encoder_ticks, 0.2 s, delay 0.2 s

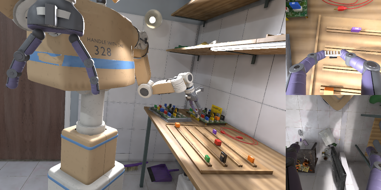R joints 150 59 -121 143 -81 34 129, 241 -342 1139, 0 0 -100, 77 64 0, 126, tips 0 -74 146, 0 74 147. L joints 1 22 9 112 67 -93 64, 345 550 927, 37 36 -86, 71 -70 1, 23, tips 0 19 145, 0 -20 146. Torso joints 590. Base. Camera 546 -554 1204, -47 86 -19, 86 49 11
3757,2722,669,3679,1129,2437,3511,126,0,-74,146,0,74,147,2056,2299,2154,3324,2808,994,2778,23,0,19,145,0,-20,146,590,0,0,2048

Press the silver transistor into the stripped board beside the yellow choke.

3757,2722,669,3678,1129,2436,3511,126,0,-74,146,0,74,147,2108,2177,2496,3302,2762,1016,2473,8,0,-4,134,0,15,128,591,0,0,2048
